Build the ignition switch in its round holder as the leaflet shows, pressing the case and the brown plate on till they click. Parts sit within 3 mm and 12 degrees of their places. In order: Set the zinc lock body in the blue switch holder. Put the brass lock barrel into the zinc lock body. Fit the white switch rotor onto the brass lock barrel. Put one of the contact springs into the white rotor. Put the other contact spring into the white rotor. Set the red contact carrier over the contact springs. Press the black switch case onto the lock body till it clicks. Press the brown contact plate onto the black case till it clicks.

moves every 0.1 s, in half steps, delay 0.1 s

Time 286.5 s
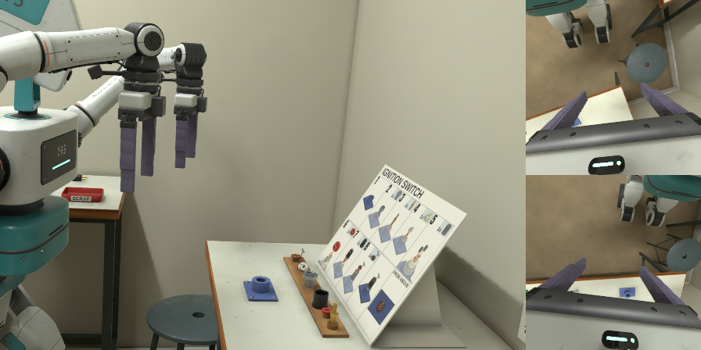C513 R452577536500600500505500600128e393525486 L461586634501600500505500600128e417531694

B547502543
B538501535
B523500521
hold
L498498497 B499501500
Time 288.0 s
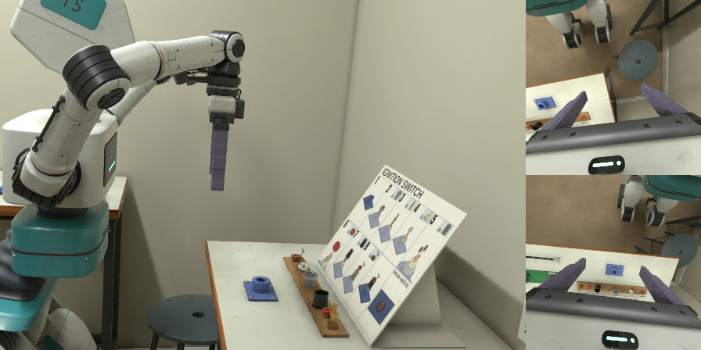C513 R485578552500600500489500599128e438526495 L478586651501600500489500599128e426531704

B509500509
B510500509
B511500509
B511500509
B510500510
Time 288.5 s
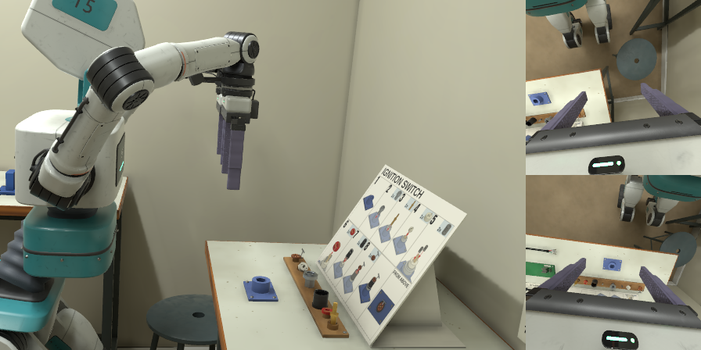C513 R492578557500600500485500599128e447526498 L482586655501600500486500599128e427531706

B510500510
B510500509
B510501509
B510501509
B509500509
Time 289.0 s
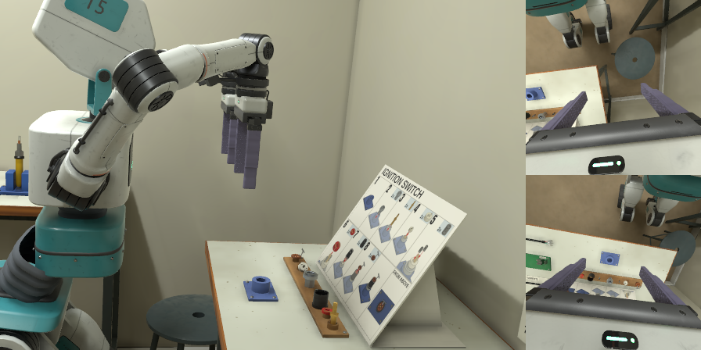C513 R499578562500600500482500598128e456526501 L485586659501600500482500598128e429531708

B508500508
B508500507
B508500507
B507500506
B506500505
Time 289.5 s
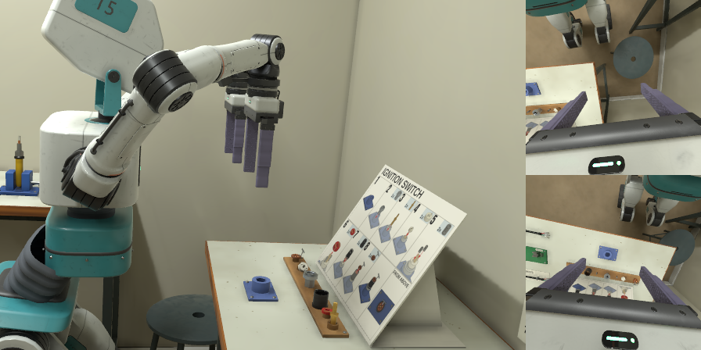C513 R504578566500600500479500598128e464525504 L488586663501600500479500598128e430531710

B505500505
B504500504
B503500503
hold
B501500501
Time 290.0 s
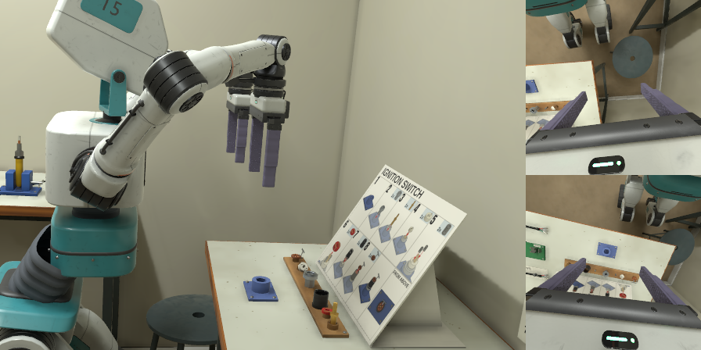C513 R507578568500600500477500597128e468526506 L489586665501600500478500598128e431531711

hold
hold
B502500501
B503500503
B503500503
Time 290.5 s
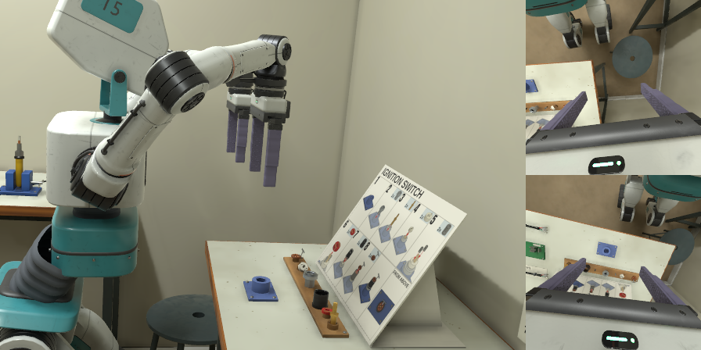C513 R508577568500600500477500597128e469526506 L489586665501600500478500597128e431531711

B503500503
B504500504
B505500504
B505500504
B505500505
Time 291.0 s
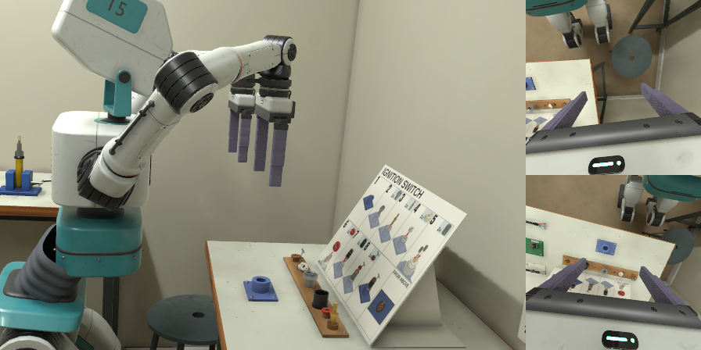C513 R510578570500600500475500597128e472526507 L491586667501600500476500597128e432531712

B505500505
B505500504
B504500504
B504500504
B504500504
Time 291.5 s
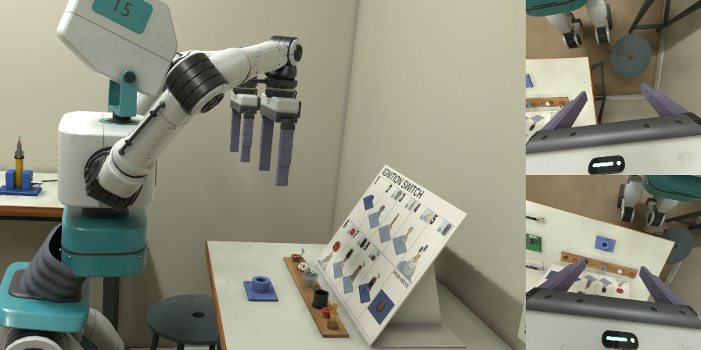C513 R513578573500600500474500596128e476526509 L492586669500600500474500597128e432531713

B504500503
B503500502
B499500499
hold
hold
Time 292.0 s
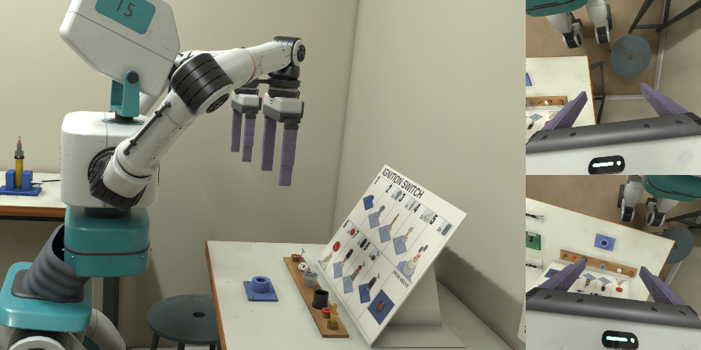C513 R515578574500600500473500596128e478526510 L493586670500600500474500597128e433531714

hold
hold
hold
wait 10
B497500497
B495500495
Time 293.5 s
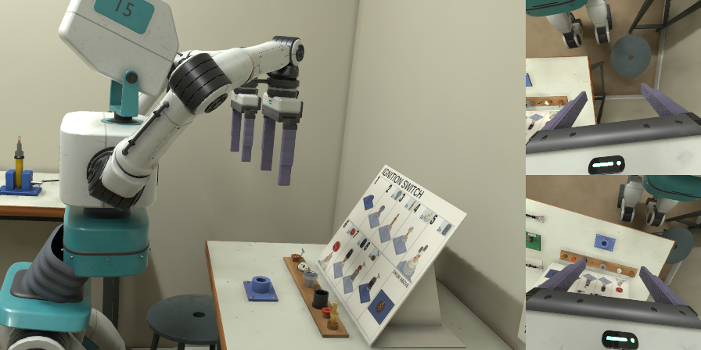C513 R514578573500600500473500596128e478526510 L493586670500600500474500597128e432531714

B495500495
B496500497
R501496502 L501496502 B502500502
R501484502e501482502 L498484501e498484501
R504468502e501464502 L501468502e498466501
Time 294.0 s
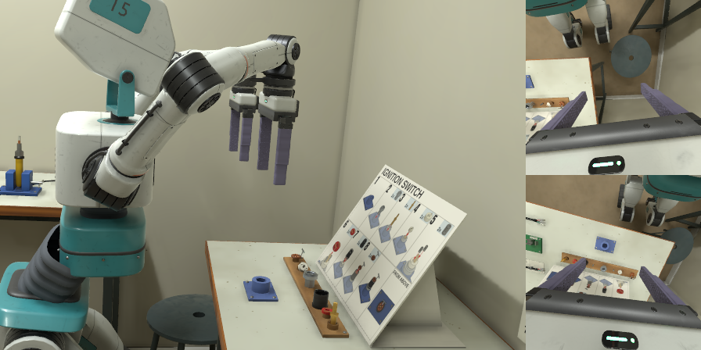C513 R513577572500600500474500597128e475525509 L492585669501600501475500597128e432531713

R499454498e500458500 L499454498e502456499
R496446498e498458501 L499446498e502456496
R500454500e498460501 L503454501e501458497
R500462500e500462500 L502462499e500462500
R500466500e502462499 L499466498e501462502
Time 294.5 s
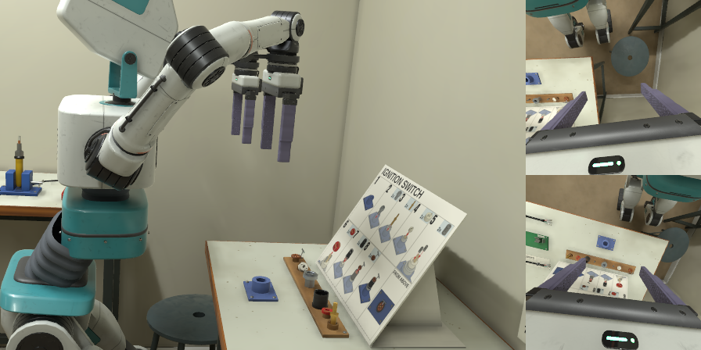C513 R513564572500600500474500597128e476515509 L492573669500600500475500597128e432520713

R500474500e502462496 L500474500e500464504
Le499480503
hold
hold
hold
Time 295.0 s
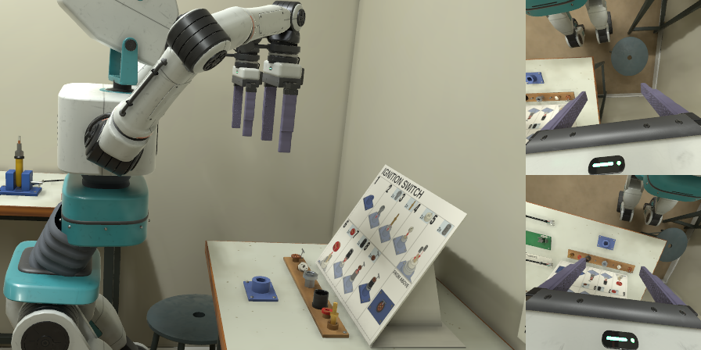C513 R513560572500600500474500597128e476508509 L492569669500600500475500597128e432514713

hold
R506514498500502500460
R515534497500504500460
R527560497500508500460
R534582497500510500500e536538489
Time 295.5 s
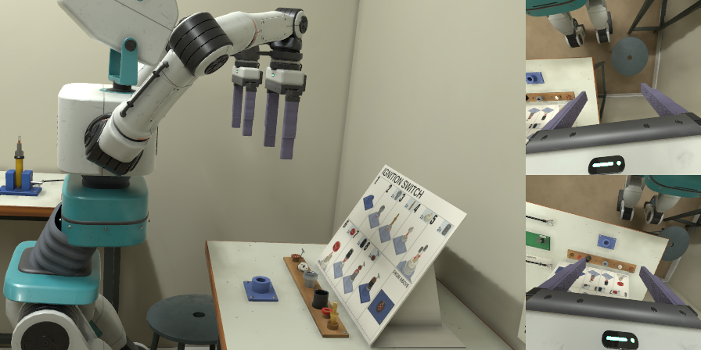C513 R515565572500600500476500597128e477509508 L492569669501600500475500597128e432514713

R541596497500512500460e538542490
R544602495502512499460e533536496
R544604495502512499462e534542497
R544602495500512500500e539552498
R543598496499512498500
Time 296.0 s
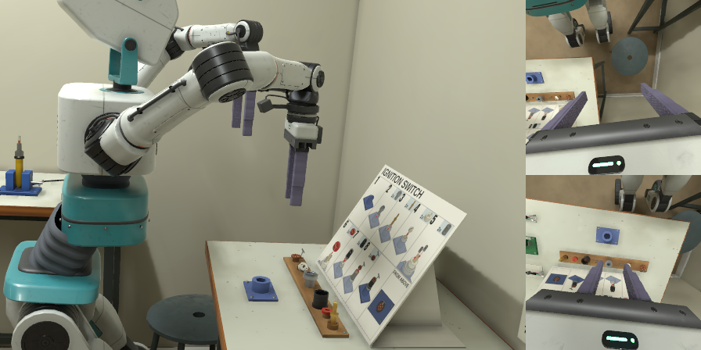C513 R527593571499600500488500599048e487520507 L492569669501600500475500597128e432513713

R540594496501512497500e533548503
R536588496502510499500e532554501
R533582496502510499500e525542505
R527574497501508497500e520530509
R519564500499506498500
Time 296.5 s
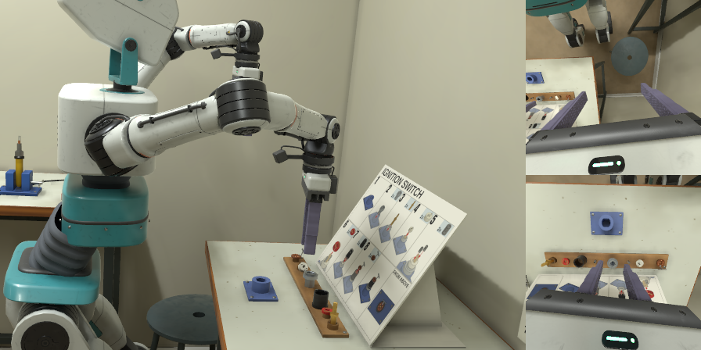C513 R537618570500600500498500600048e496533509 L492569669501600500475500597128e432514713

R512544500
R504524500
R500508500
hold
hold
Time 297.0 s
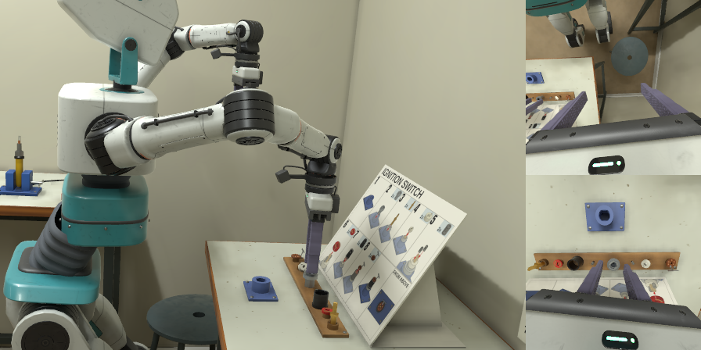C513 R539626570500600500500500600048e499538510 L492569669501600500475500597128e432513713

R500500500
R500502500
R500510500
R500518500
R500524500e505522497
R502522499e506526494
R502512499
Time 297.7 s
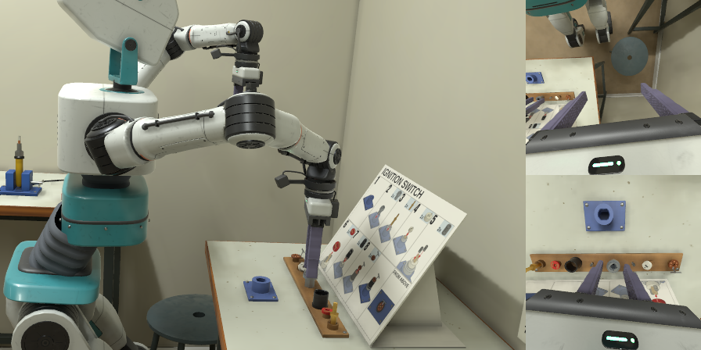C513 R539630570500600500500500600048e500540510 L492569669501600500475500597128e432514713

hold
hold
R500500500500500500495
hold
hold
hold
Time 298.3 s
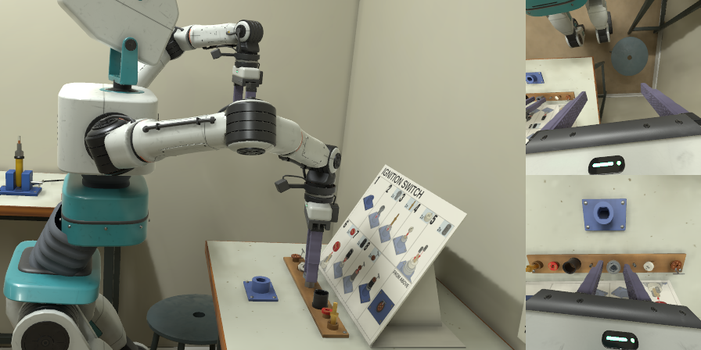C513 R539632570500600500500500600047e500542510 L492569669501600500475500597128e432513713

R500500500500500500495
hold
R500500500500500500495
hold
R500500500500500500495
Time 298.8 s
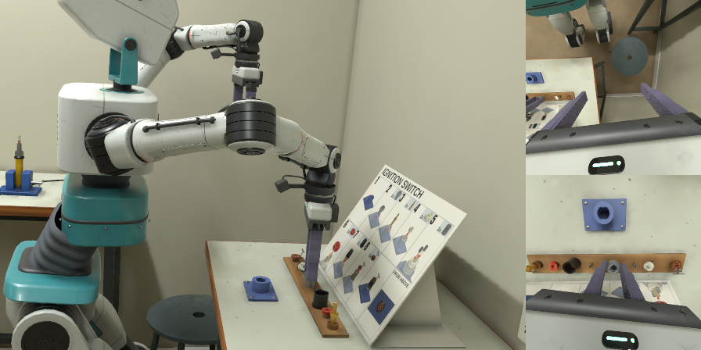C513 R539632570500600500500500600033e500542510 L492569669500600500475500597128e432513713

hold
hold
hold
R500488500500500500495
R494474499500504500500
R470460491500522500500
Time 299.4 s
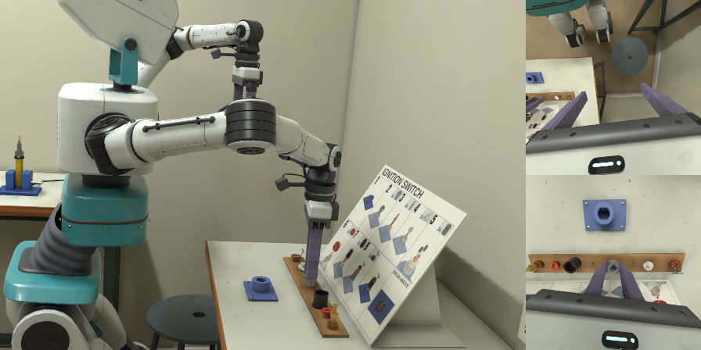C513 R539630570500600500500500600032e500542510 L492569669500600500475500597128e432513713

R440454481500544500500
R415460471500562500500
R403474467501572502500
R410492470501566502500e457512444
R427508475499554503500e470522457
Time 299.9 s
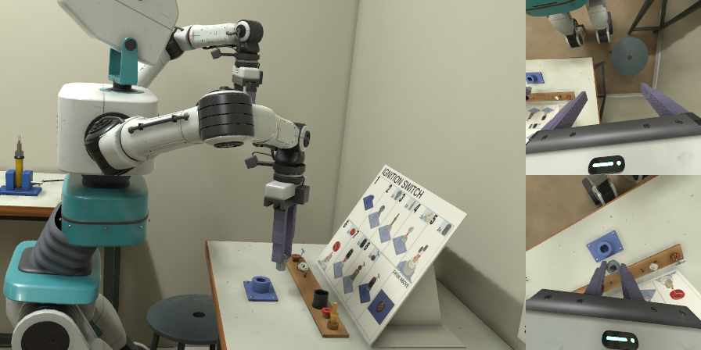C513 R520620563501600500549499587032e490538497 L492569669500600500475500597128e432513713

R461516487499532503500e487514480
R486518497
hold
hold
hold
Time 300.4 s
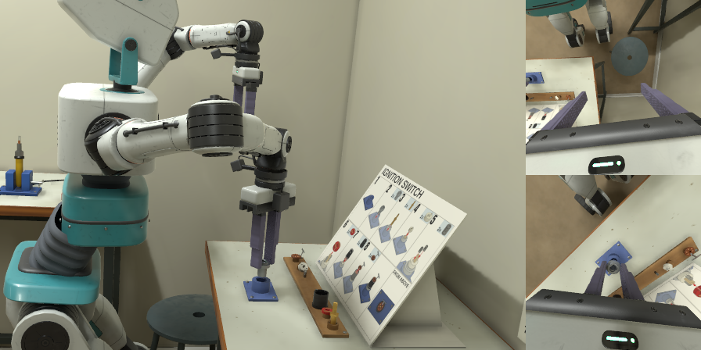C513 R512624561500600500565500576032e487541492 L492569669501600500475500597128e432513713

R501506502500498500500
R501512502
R500520500500498500500
R500528500
R500530500
R500526500e506524498
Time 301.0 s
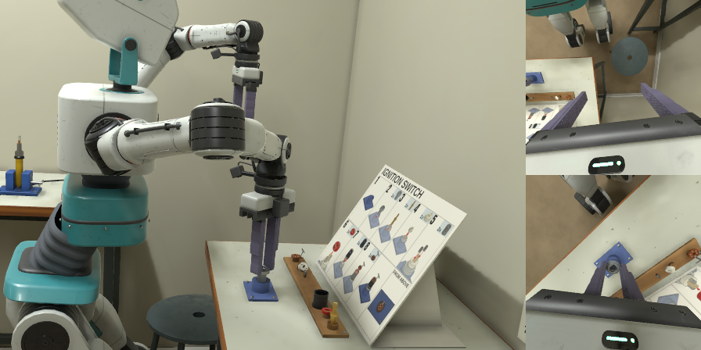C513 R512628561500600500564500577032e488542492 L492569669501600500475500597128e432513713

R500516500e503520498
Re500510496
hold
hold
R500502500500500500510
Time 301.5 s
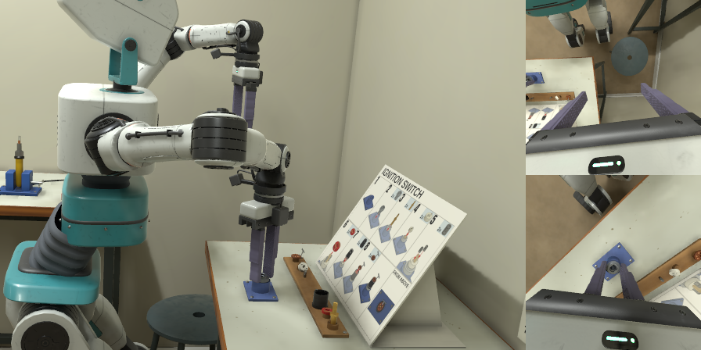C513 R512632561500600500564500577032e489546492 L492569669501600500475500597128e432513713

hold
hold
hold
hold
hold
R500484500
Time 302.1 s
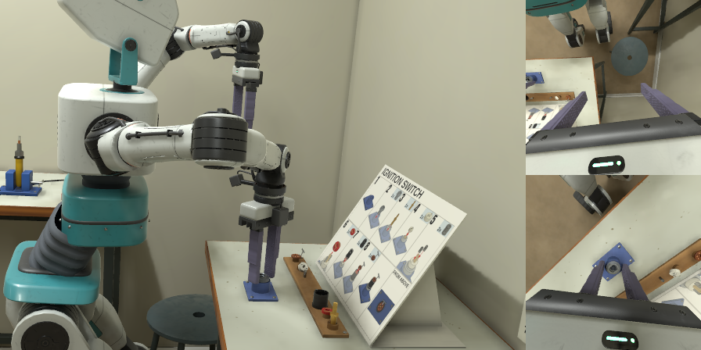C513 R512632561500600500564500577042e489546492 L492569669500600500475500597128e432514713

R504470495500500500495
R521464477500494500500
R542464454500490500500
R558470434500486500500
R567476424500482500495e473504477
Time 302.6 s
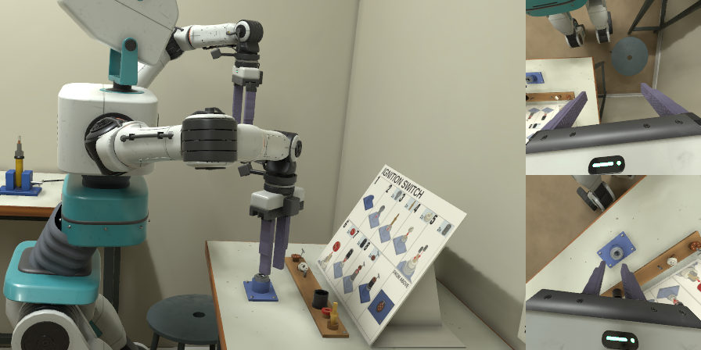C513 R518624554500600501560500580037e485546488 L492569669501600500475500597128e432514713

R575480416499480498500
R576484415497480499495
R575490416497482499500
R571494421499482498495
R560502431499484498500
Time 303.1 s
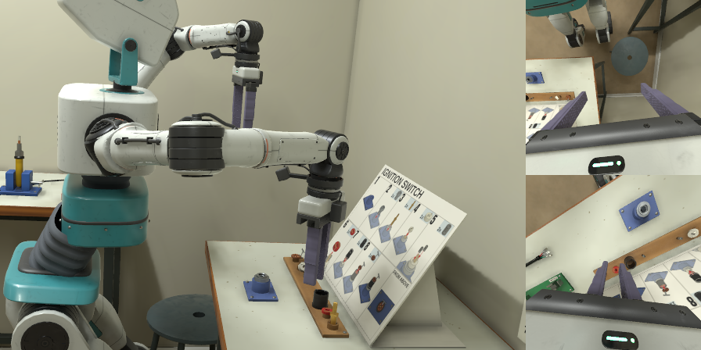C513 R539619531500600501544499590022e480548484 L492569669501600500475500597128e432514713

R548512445497488499500
R528516470
R509518492499498498500
hold
R500504500
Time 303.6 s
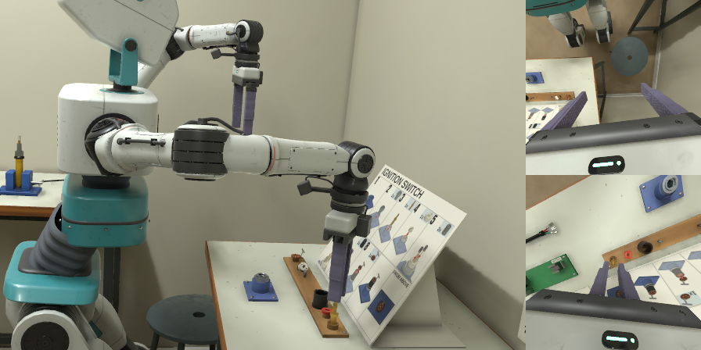C513 R547622522500600500537500593022e482550485 L492569669501600500475500597128e432514713

hold
hold
R500510500500492500500
R500520500500486500500
R500526500500490500500
R500528500e500500500
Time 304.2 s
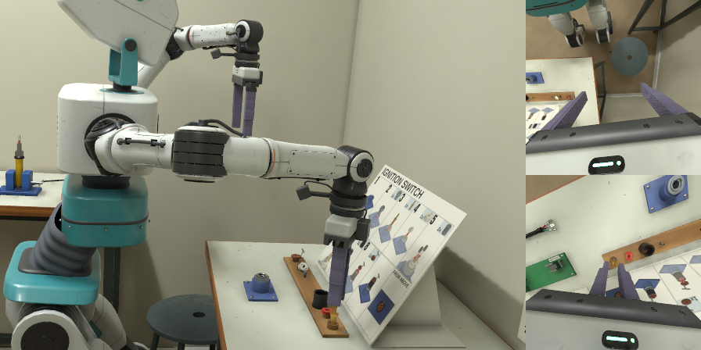C513 R547625522500600500532500595022e482551485 L492569669501600500475500597128e432514713

R500520500
hold
hold
R500500500500500500478
hold
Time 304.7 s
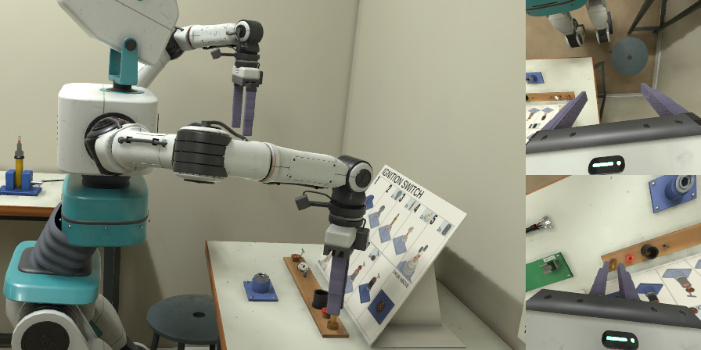C513 R547629522500600500531500595022e483551485 L492569669501600500475500597128e432513713

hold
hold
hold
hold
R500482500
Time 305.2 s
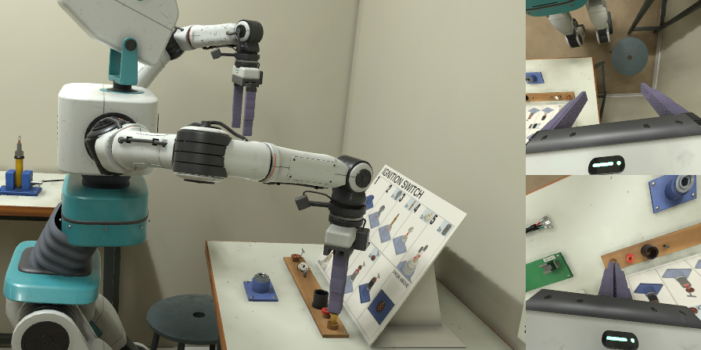C513 R547629522500600500531500595002e483551485 L492569669500600500475500597128e432513713

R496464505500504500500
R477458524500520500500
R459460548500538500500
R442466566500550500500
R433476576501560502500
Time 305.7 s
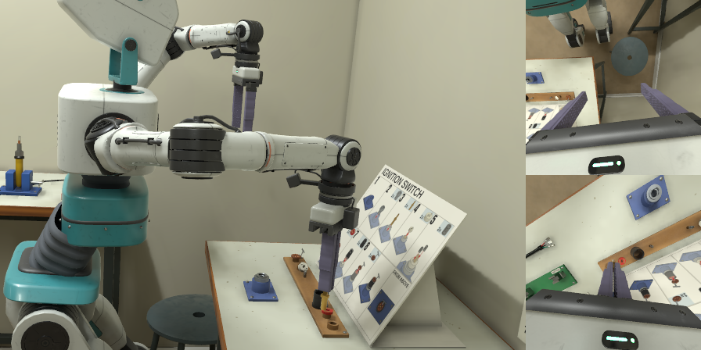C513 R541620529501600500549500587003e481549484 L492569669500600500475500597128e432513713

R427480582501566502500e502480506
R422484586501570502500e509476513
R424486585501568502500e514476517
R429492579501564502500e517472522
R440502569503554501500
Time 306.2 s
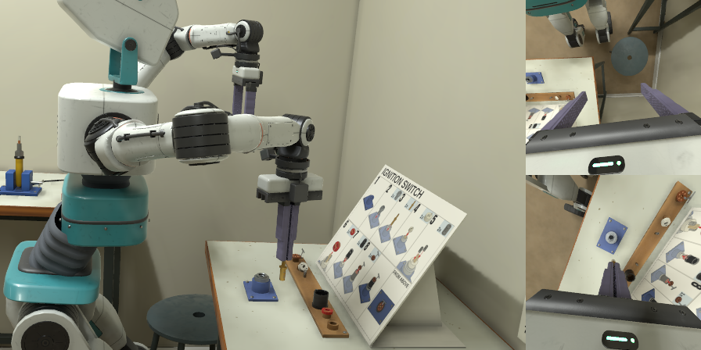C513 R520615551501600499591500541002e482544486 L492569669500600500475500597128e432513713

R453512556503544501500
R473516532502526503500
R490516511
R498510501
R502504499
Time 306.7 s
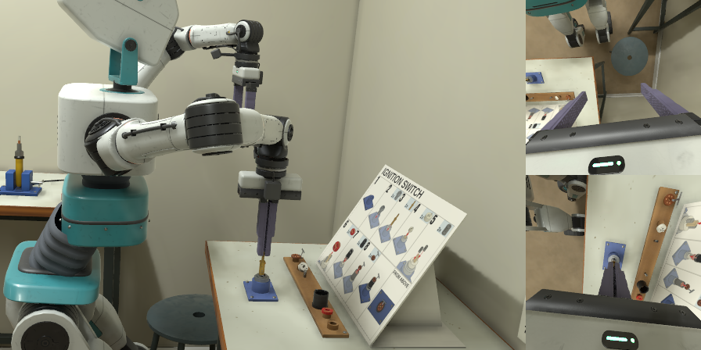C513 R512618561500600500599500516002e486540491 L492569669500600500475500597128e432514713

hold
hold
R500506500
R500512500
R500518500
R500524500
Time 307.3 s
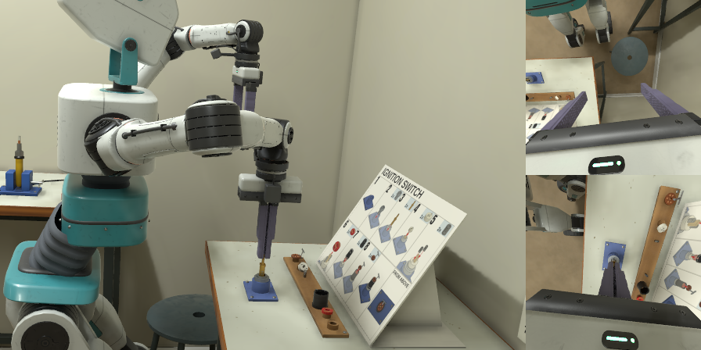C513 R512619561500600500599500516002e486541491 L492569669501600500475500597128e432514713

R500528500
R500528500
R500524500
R500522500
R500522500
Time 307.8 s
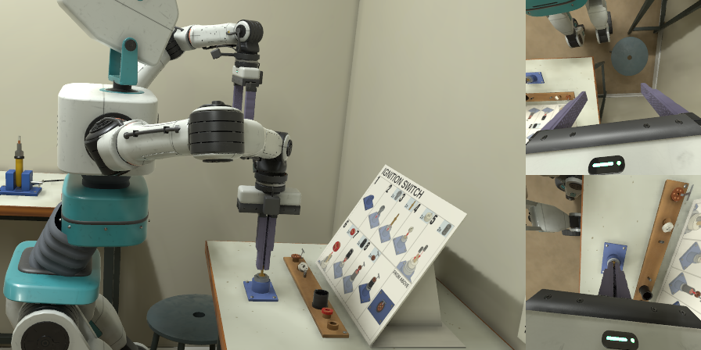C513 R512626561500600500599500516002e487543491 L492568669501600500475500597128e432513713

R500522500
hold
hold
R500508500
R502494499
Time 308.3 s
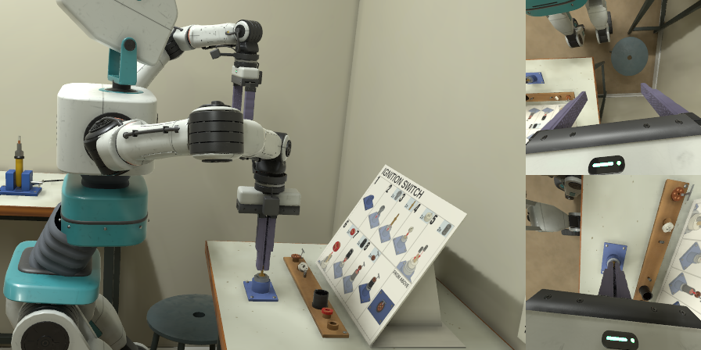C513 R512626561500600500599500516002e488543492 L492569669501600500475500597128e432514713

R500480500e494488499
R500468500
R500466500
R500472500
R500484500
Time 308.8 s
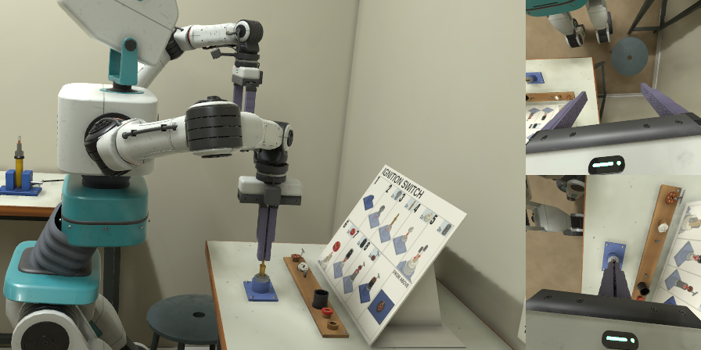C513 R512620561500600500599500516002e486541491 L492568669500600500475500597128e432514713

R500494500
hold
hold
R501504497
R501510497502500499500
R501518497
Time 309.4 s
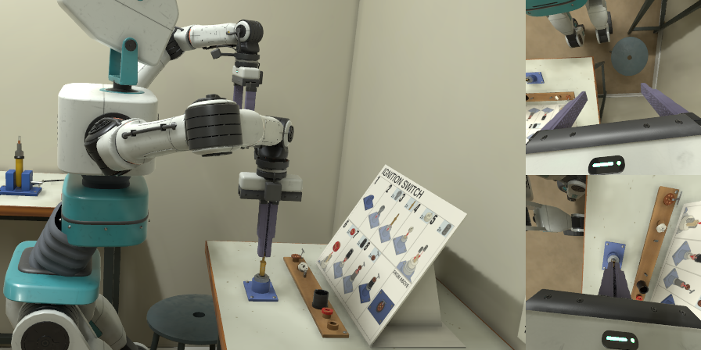C513 R512618561500600500599500516002e486541491 L492569669501600500475500597128e432514713

R501524497
R499528498
R499528498
R502526499
R502524499
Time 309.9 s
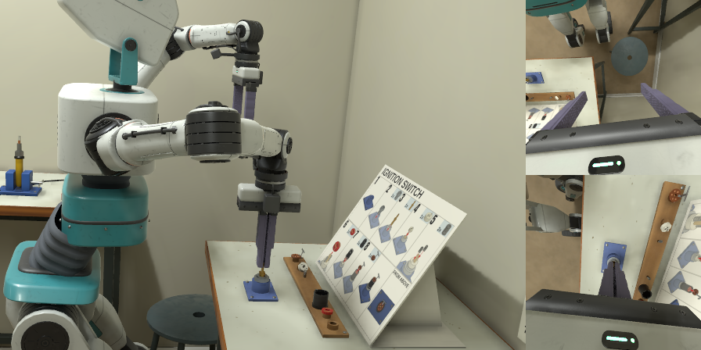C513 R512625561500600501599500516002e486544490 L492569669501600500475500597128e432514713

R502516499
hold
hold
R498500501500500500512
hold
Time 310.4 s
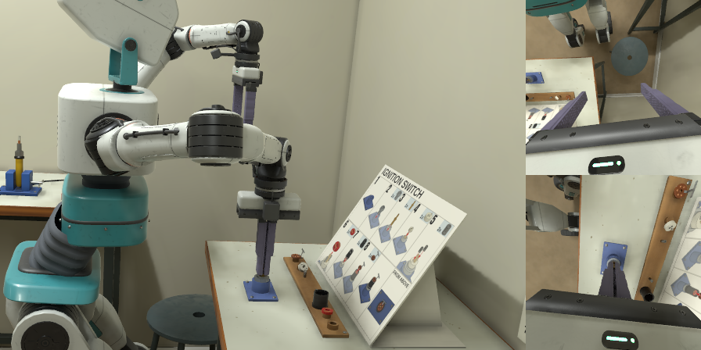C513 R512628560500600501599500516002e487545491 L492569669501600500475500597128e432514713

hold
hold
hold
hold
R502476499
R505456504503500501521e492482498
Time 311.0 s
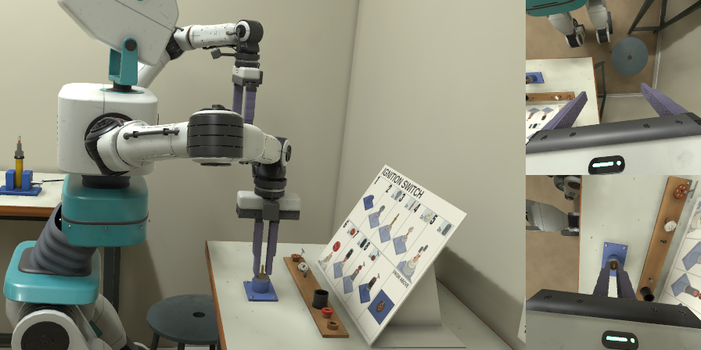C513 R512628560500600501599500516014e487545491 L492569669500600500475500597128e432514713

R525462524512492504500
R547482548525484510500
R564502563536478512500
R574514571541476512500
R575522573542474514500
